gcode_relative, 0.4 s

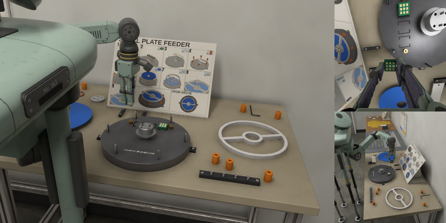R 636 -118 108, 0 1 -100, -99 13 0, 29. Base. Camera -379 -414 589, 88 13 -45, 17 -98 4

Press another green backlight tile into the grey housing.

G91 G1 X-43.2 Y-76.9 Z-11.9 A-0.4 B0.4 C5.7 S18.2
